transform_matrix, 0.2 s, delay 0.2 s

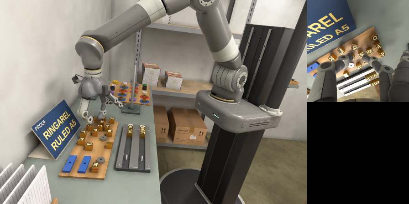R 630 -66 73, -5 -4 -100, -79 -60 7, 26, tips 0 -26 175, 30 125 157, 0 24 178, -30 123 158. Base. Camera 726 636 463, -40 -83 -39, -91 38 13
matrix: 0.604 -0.795 -0.054 0.630 -0.797 -0.603 -0.037 -0.066 -0.003 0.065 -0.998 0.073; gripper: 0.026; thumb: 0.000 -0.026 0.175; index: 0.030 0.125 0.157; middle: 0.000 0.024 0.178; ring: -0.030 0.123 0.158
base: 0.000 0.000 0.000

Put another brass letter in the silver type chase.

matrix: 0.305 -0.952 -0.040 0.651 -0.952 -0.305 -0.009 -0.078 -0.003 0.041 -0.999 0.063; ring: -0.030 0.126 0.157
